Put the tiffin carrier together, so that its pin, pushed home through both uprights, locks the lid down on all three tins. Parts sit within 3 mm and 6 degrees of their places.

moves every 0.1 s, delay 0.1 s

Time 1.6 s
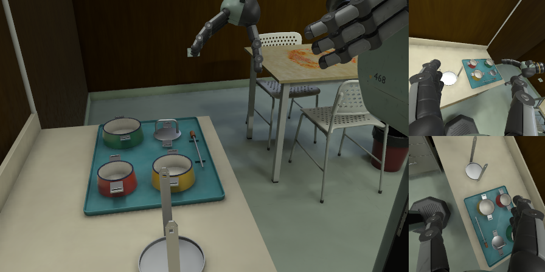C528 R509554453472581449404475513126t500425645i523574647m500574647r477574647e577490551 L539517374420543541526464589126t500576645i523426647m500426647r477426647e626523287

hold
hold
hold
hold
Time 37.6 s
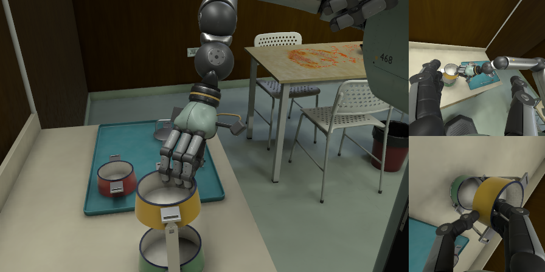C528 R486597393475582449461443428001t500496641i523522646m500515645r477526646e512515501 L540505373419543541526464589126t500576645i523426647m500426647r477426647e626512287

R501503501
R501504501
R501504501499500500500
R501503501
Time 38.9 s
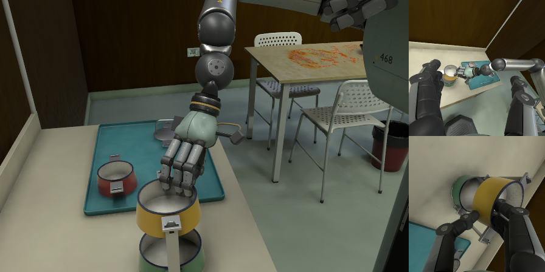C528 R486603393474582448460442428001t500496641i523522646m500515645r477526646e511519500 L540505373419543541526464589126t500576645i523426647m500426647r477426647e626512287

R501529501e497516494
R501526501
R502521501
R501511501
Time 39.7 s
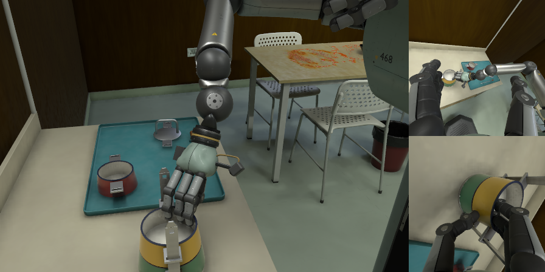C528 R486619393474582449460443428001t500496641i523522646m500515645r477526646e510529498 L540505373419543541526464589126t500576645i523426647m500426647r477426647e627512287

hold
Rt500494501i500505500m500503499r500505500
hold
Rt500495500i500505500r500506500
Rt500495500i500505500m500503499r500506500
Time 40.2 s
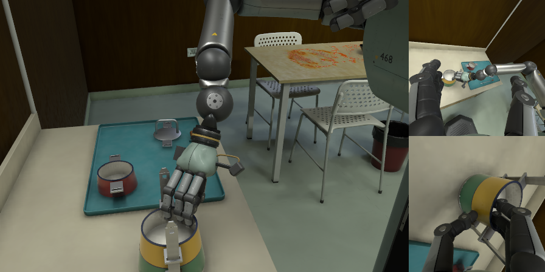C528 R486619393474582449460442429007t500492641i523526646m500517644r477530646e510529498 L540505373419543541526464589126t500576645i523426647m500426647r477426647e627512287

Rt500498500i500505500m500504500r500505500
Rt500500501i500505500m500505501r500505500
Rt500500502i500506501m500507502
Rt500499503i500506501m500507502r500503501
Rt500498502i500506500m500507501
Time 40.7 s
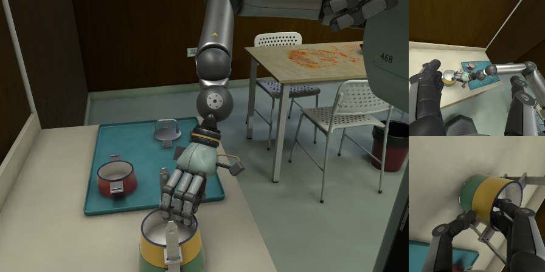C528 R486619393474582448460442429015t500490642i523532646m500522645r477536646e510529498 L540505373419543541526464589126t500576645i523426647m500426647r477426647e627512287

Rt500498502m500507501
Ri500502500m500507501
Rm500507501
hold
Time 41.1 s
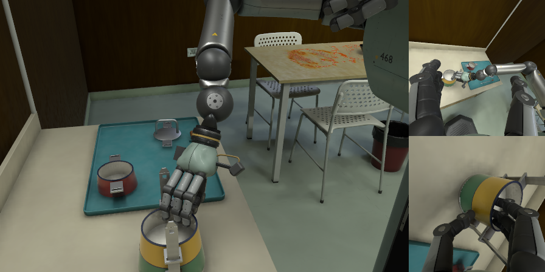C528 R486619393474582448460442429025t500487644i523537646m500530646r477538647e510529498 L540505373419543541526464589126t500576645i523426647m500426647r477426647e627512287

R501496501m500505500
R501491502
R503485504
R508482507498500501500
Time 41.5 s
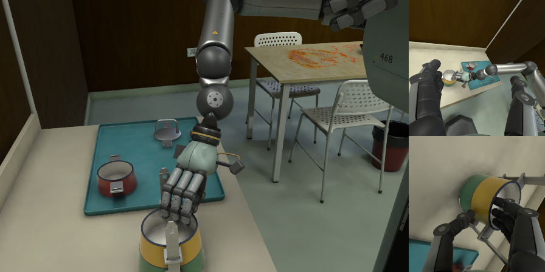C528 R486617393474582449460442429031t500487645i523538647m500536647r477538647e510528499 L540505373419543541526464589126t500576645i523426647m500426647r477426647e627512287

R516482514496501502500e505493521
R522486523495502503500e508495530
R522492531494502504500
R517498538493502504500
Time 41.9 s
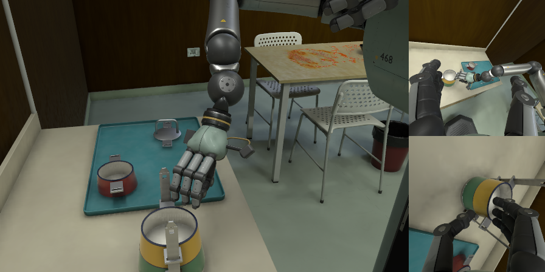C528 R492611399471578445461438432032t500487645i523538647m500537647r477538647e512525508 L540505373419542541526464589126t500576645i523426647m500426647r477426647e627512287

R505502543494502503500
R491503545495502503500
R479504544497502502500e526506542
R471505542498502501500e523502533
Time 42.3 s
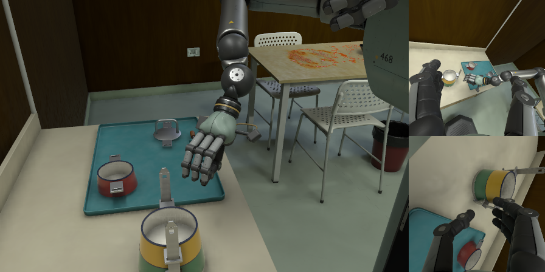C528 R494611417465572440462430439032t500487645i523538647m500537647r477538647e522530530 L541505373419543541526464589126t500576645i523426647m500426647r477426647e627512287

R464504539500502500500e518500523
R460504536501502499500e510498513
R457504532503502499500
R455505529504502498500
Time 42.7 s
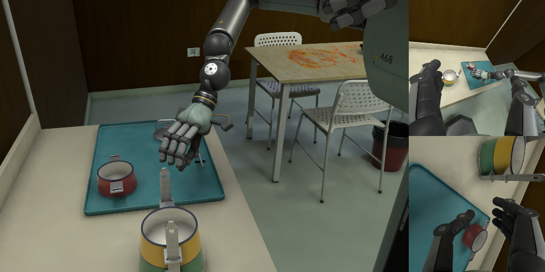C528 R479613434463571440461430441032t500487645i523538647m500537647r477538647e530530541 L540505373419543541526464589126t500576645i523426647m500426647r477426647e626512287

R454505528505502497500
R454505527506502496500
R457506525506502496500
R462508521506502497500
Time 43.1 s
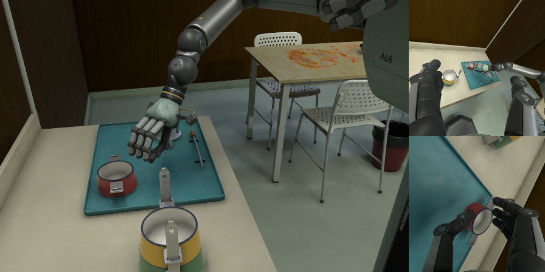C528 R459616447465577446456436437032t500487645i523538647m500537647r477538647e528529538 L540505373419543541526464589126t500576645i523426647m500426647r477426647e626512287

R472509517505502498500e487497481
R481509512503502498500
R490506506
R498505502501500500500
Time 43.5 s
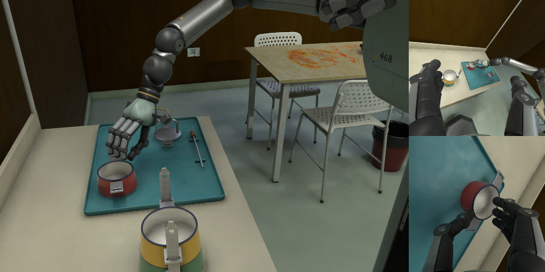C528 R446620454467581452452442434032t500487645i523538647m500537647r477538647e523528532 L540505373419543541526464589126t500576645i523426647m500426647r477426647e627512287

R501502501
hold
hold
hold
hold
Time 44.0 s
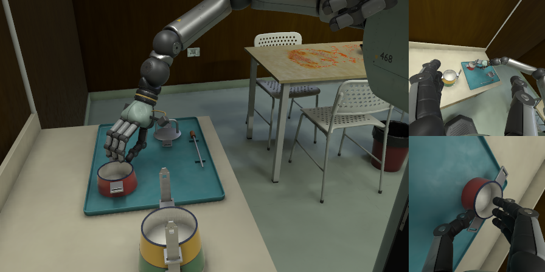C528 R445621455467582453452442433032t500487645i523538647m500537647r477538647e522529531 L540505373419543541526464589126t500576645i523426647m500426647r477426647e627512287

hold
R501499499
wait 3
R502501501
R504504502
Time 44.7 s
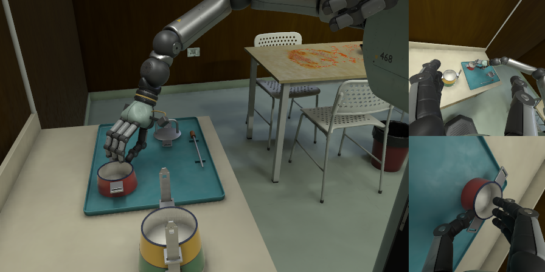C528 R445621455467582453452442433032t500487645i523538647m500537647r477538647e522529530 L540505373419543541526464589126t500576645i523426647m500426647r477426647e627512287

R505509503
R504513504
R502517503
R501519501
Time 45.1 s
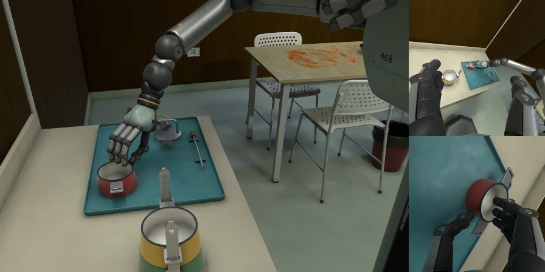C528 R446625456467582453453443433032t500487645i523538647m500537647r477538647e522531531 L540505373419543541526464589126t500576645i523426647m500426647r477426647e627512287

R501515499
R501510500
hold
R502501500
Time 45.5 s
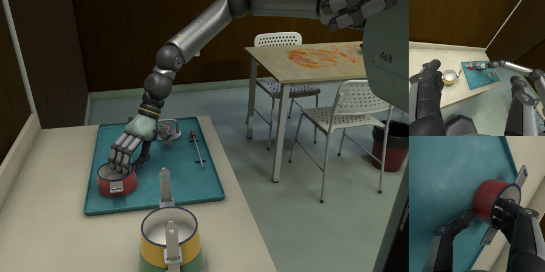C528 R446632456467582453453443433032t500487645i523538647m500537647r477538647e522534530 L540505373419543541526464589126t500576645i523426647m500426647r477426647e627512287

Rt500498501
Rt500497501
Rt500497501i500495500m500495500r500495500
Rt500498501i500498501m500498501r500498501
Rt500508497i500494499m500494499r500494499
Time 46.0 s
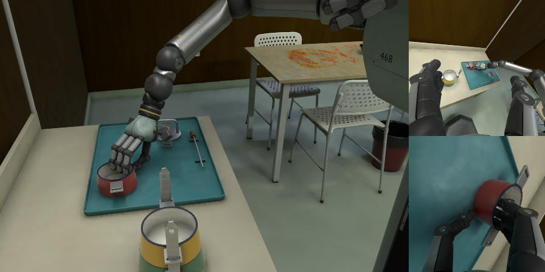C528 R446632456467582453453443433029t500488644i523536647m500535647r477536647e522535530 L540505373419543541526464589126t500576645i523426647m500426647r477426647e627512287

Rt500510495i500494499m500494499r500494499
Ri500494499m500494499r500494499
Ri500495499m500494499r500494499
Rt500505497i500495499m500495499r500494499
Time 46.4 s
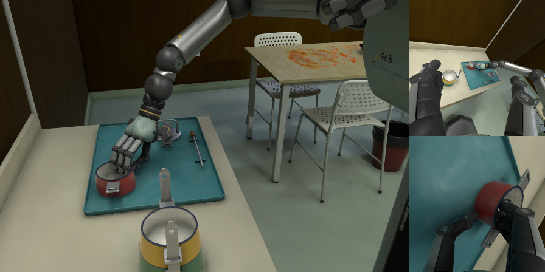C528 R446633456467582453453443433016t500496641i523530646m500529646r477532646e522535530 L540505373419543541526464589126t500576645i523426647m500426647r477426647e627512287

Rt500505498i500495500m500495500r500494499
Rt500506497i500495500m500496500r500494499
Rt500506497m500496500r500494499
Ri500495499m500495499
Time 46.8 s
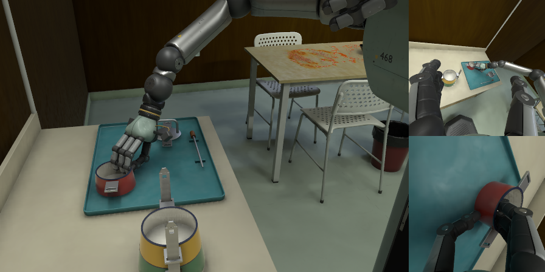C528 R446632456467582453453443433008t500498640i523527646m500524646r477528646e522535530 L540505373419543541526464589126t500576645i523426647m500426647r477426647e627512287

R501499500m500495499r500496499
hold
hold
R501497500
R501492500
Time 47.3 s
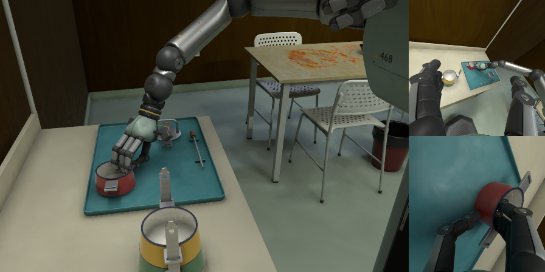C528 R446632456467582453452443433003t500499639i523527646m500519645r477527645e522535530 L540505373419543541526464589126t500576645i523426647m500426647r477426647e627512287

R500483500
R501474499e501486503
R504464495
R509459490501500500500
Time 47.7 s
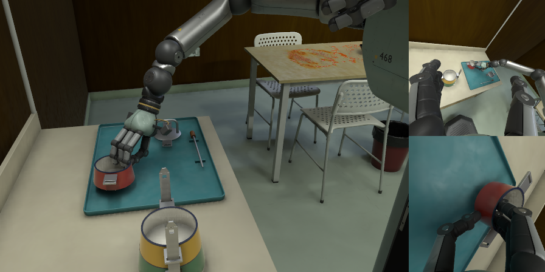C528 R446626456467582453452443433002t500499639i523526646m500519645r477527645e522531531 L540505373419543541526464589126t500576645i523426647m500426647r477426647e627512287

R514457483
R519459476501499501500
R523460469e498482494
R525462466500499500500e496479489
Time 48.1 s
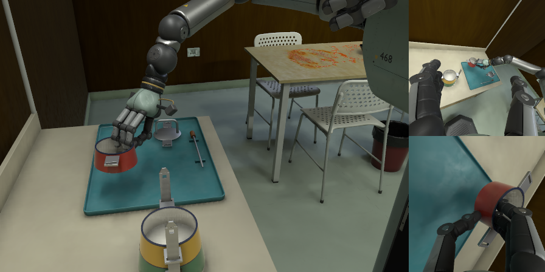C528 R451609448467582454453443433002t500499639i523526646m500519645r477527645e524524533 L540505373419543541526464589126t500576645i523426647m500426647r477426647e627512287

R526462464
R525464465500499500500
R526466464
R528470462501499500500
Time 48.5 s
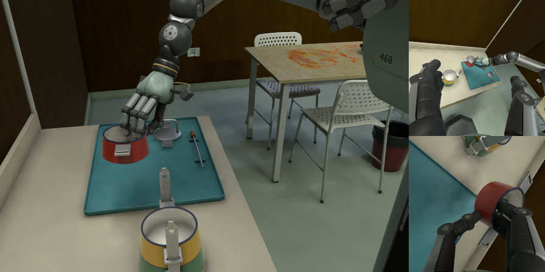C528 R462593433468582454453443432002t500499639i523526646m500519645r477527645e522515528 L540505373419543541526464589126t500576645i523426647m500426647r477426647e626512287

R529476460501499500500e490482472
R530482457500499500500e490483468
R530487456500499500500e489488465
R530492456500498500500e490489462
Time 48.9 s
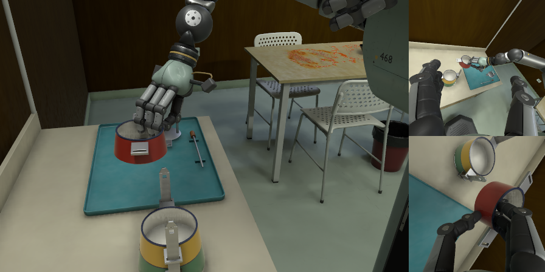C528 R474583414469583454454444431002t500499639i523526646m500519645r477527645e519508516 L540505373419543541526464589126t500576645i523426647m500426647r477426647e626512287

R527497460
R523501467
R516503478
R510505487
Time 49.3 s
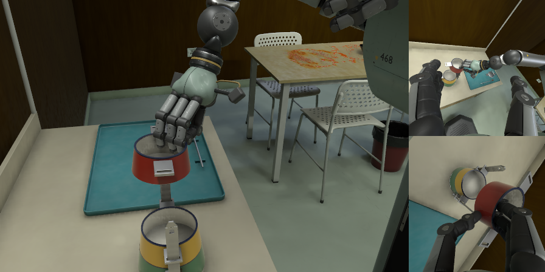C528 R485581397470584454455445430002t500499639i523526646m500519645r477527645e515504501 L540505373419543541526464589126t500576645i523426647m500426647r477426647e626512287

R505504495
R502502500
hold
hold
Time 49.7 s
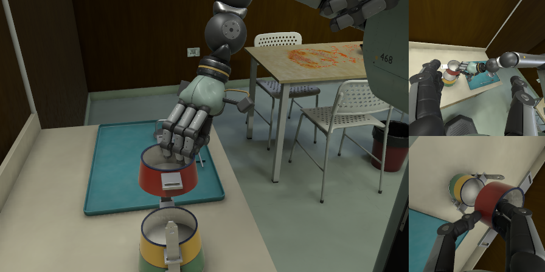C528 R488583393470583454455445430002t500499639i523526646m500519645r477527645e514505497 L540505373419543541526464589126t500576645i523426647m500426647r477426647e626512287

R501499501
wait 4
R501499502
hold
R501498502
R501498502
hold
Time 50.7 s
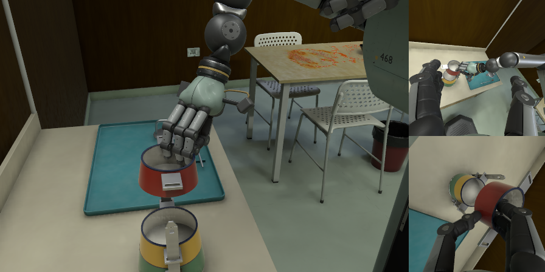C528 R488584393470583454455445430002t500499639i523526646m500519645r477527645e514505497 L540505373419543541526464589126t500576645i523426647m500426647r477426647e626512287

R500500500500500499500
R499503498
R499509497501500498500
R499517497501499497500
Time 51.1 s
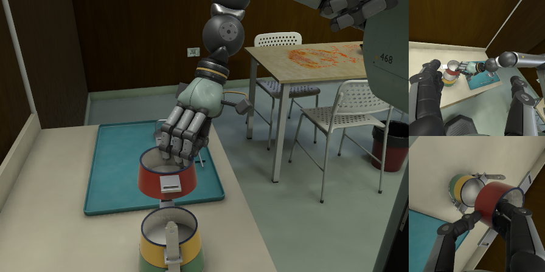C528 R487585392471584454454446430002t500499639i523526646m500519645r477527645e514506497 L540505373419543541526464589126t500576645i523426647m500426647r477426647e626512287

R499521498e496511492
R500521500e497509495
R501517501e497510497
R501511501
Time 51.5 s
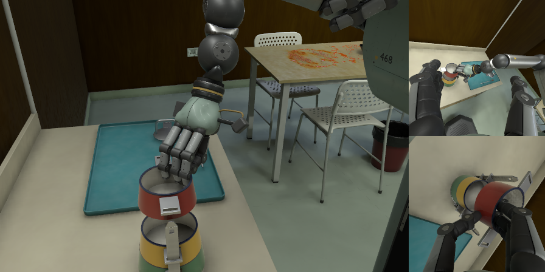C528 R487594391473585455453448428002t500499639i523526646m500519645r477527645e512510494 L540505373419543541526464589126t500576645i523426647m500426647r477426647e626512287

R501505501
hold
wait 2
R501499502
R502500502500501500500
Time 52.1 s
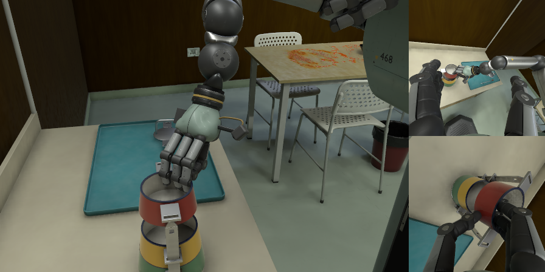C528 R487597391473585455453448429002t500499639i523526646m500519645r477527645e512512493 L540505373419543541526464589126t500576645i523426647m500426647r477426647e627512287

R502501502
R502502501499501500500
R501503501
R501505502
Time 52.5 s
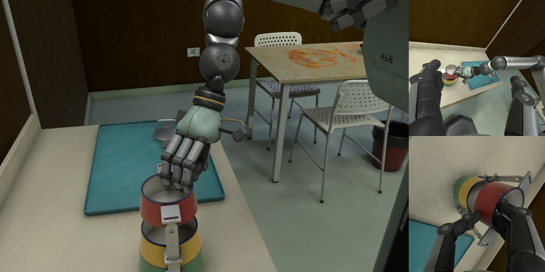C528 R487598391473585455452448429002t500499639i523526646m500519645r477527645e511512493 L540505373419543541526464589126t500576645i523426647m500426647r477426647e627512287

R501504502
R501503501
hold
hold
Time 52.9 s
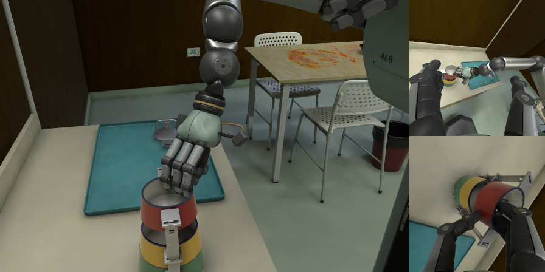C528 R487600391473585455452448429002t500499639i523526646m500519645r477527645e511514493 L540505373419543541526464589126t500576645i523426647m500426647r477426647e627512287

hold
R501502501
R501506501500501501500
R501513501
R502517501
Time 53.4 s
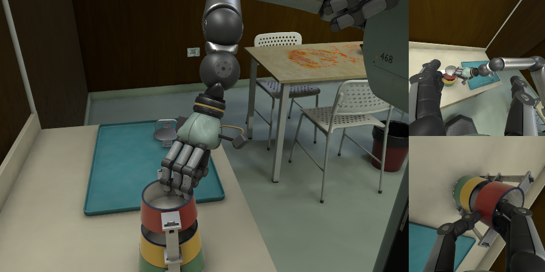C528 R487602391472585456452448429002t500499639i523526646m500519645r477527645e511515493 L540505373419543541526464589126t500576645i523426647m500426647r477426647e627512287

R502514501
R501507501
hold
L502499502
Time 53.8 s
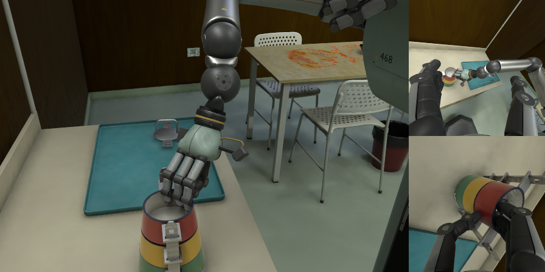C528 R487608391472585456452448429002t500499639i523526646m500519645r477527645e510519492 L540505373419543541526464589126t500576645i523426647m500426647r477426647e627512287

hold
hold
Rt500492503i500504500m500506501r500505500
Rt500491504i500505501r500505501
Rt500491505i500505501r500506501
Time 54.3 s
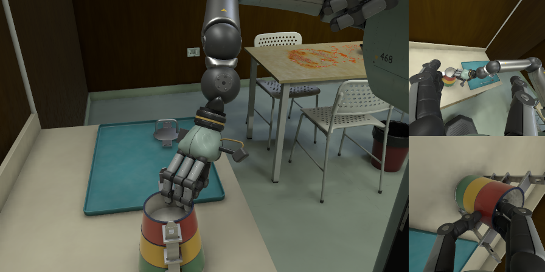C528 R487608391472585456452448429003t500499639i523526646m500520645r477527645e510519492 L540505373419543541526464589126t500576645i523426647m500426647r477426647e627512287

Rt500491503i500505500m500506501r500505500
Rt500494502i500505500m500506501r500505500
Ri500505500m500506501r500505500
Ri500505500m500506501
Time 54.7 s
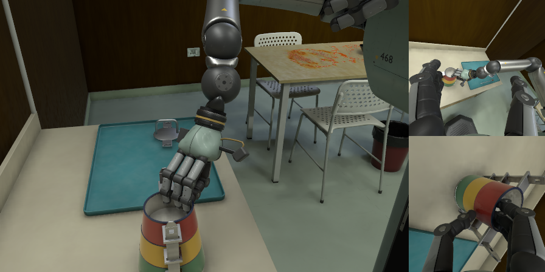C528 R487608391472585456452448430021t500489644i523532646m500527646r477534646e510519492 L541505373419543541526464589126t500576645i523426647m500426647r477426647e627512287

Rt500499501m500505500
Rm500505500
Rm500504500
Rm500505500
hold
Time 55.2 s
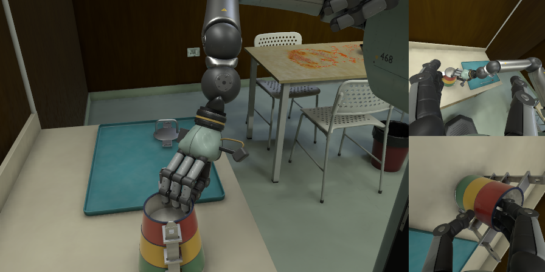C528 R487608391472585456452448430031t500487645i523537646m500535647r477537646e510519492 L541505373419543541526464589126t500576645i523426647m500426647r477426647e627512287

Rt500487500i500489500m500491499r500489500
R501496501t500482500i500493500m500493500r500492500
R501491502t500480500i500498500m500497500r500497500e501493499
R500484504t500483500i500506500m500506500r500506500e502489501
R500478508501499501500t500487500i500507500m500507500r500508500e503487505
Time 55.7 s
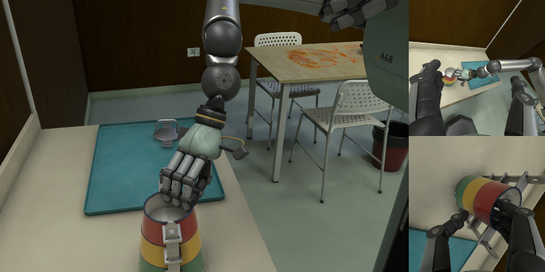C528 R487606391472585456452448430040t500473645i523531646m500531647r477530646e510517492 L540505373419543541526464589126t500576645i523426647m500426647r477426647e627512287

R498471515502499503500t500492500m500506500r500507500e505482512
R497466523502498505500e508478518
R495464531503497506500r500501500
R494465537505497507500
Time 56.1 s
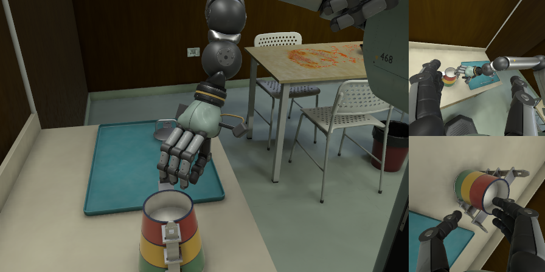C528 R486595397469585457456447428058t500461645i523537646m500537647r477538646e513510498 L541505373419542541526464589126t500576645i523426647m500426647r477426647e627512287

R493470541505497508500
R493478544505497508500e515489535
R493490546505497508500e515496536
R493499548504496507500e516505539
